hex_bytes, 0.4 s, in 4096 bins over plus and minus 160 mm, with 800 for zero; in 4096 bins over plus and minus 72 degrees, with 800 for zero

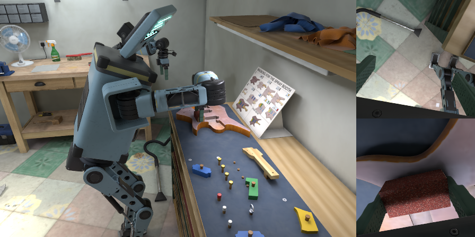R 107 638 1256, 0 100 0, -21 0 98, 79. L -102 520 1631, 1 100 0, 31 0 -95, 110. Base. Camera 711, -1 46 89, 100 2 0

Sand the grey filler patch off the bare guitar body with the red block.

804B268008008008005FA8008008008008008000007FF7FB7FF
